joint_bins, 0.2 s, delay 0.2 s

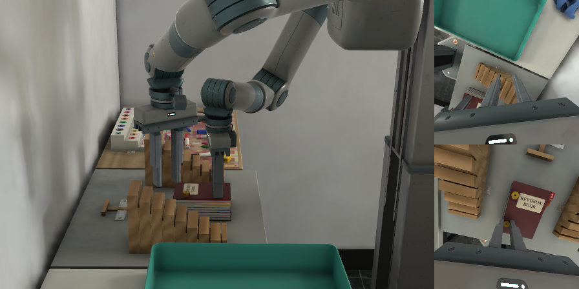R joints 23 5 -61 101 23 -107 60, 406 50 81, 0 0 -100, 9 -100 0, 17. L joints 89 48 -120 113 75 -62 -169, 519 274 211, 1 0 -100, 85 53 0, 34. Torso joints 904. Base. Camera 427 1567 760, -1 -94 -34, -100 1 1

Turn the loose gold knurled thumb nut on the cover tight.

121 123 137 127 118 125 158 24 128 128 128 128 128 128 128 68 128 128 128 128
